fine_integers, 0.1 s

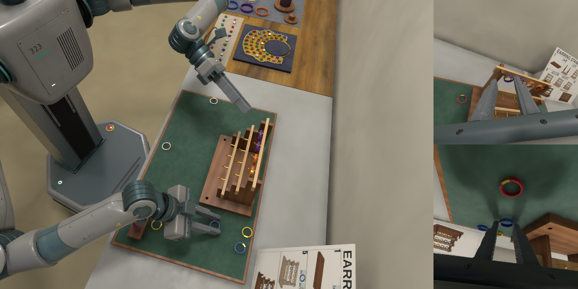R 770 -181 40, 63 32 -71, -46 89 -1, 30. L 707 106 227, 87 -18 -45, 16 -77 62, 35. Base. Camera 826 -407 828, -19 50 -84, 89 45 7
76951,-18077,3967,-5725,22966,2195,3025,70712,10575,22691,22391,6463,12673,3535,0,0,0

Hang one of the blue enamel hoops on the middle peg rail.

75110,-17864,6160,-8546,21855,1185,0,70717,10603,22713,22376,6457,12688,3535,1,-1,-3
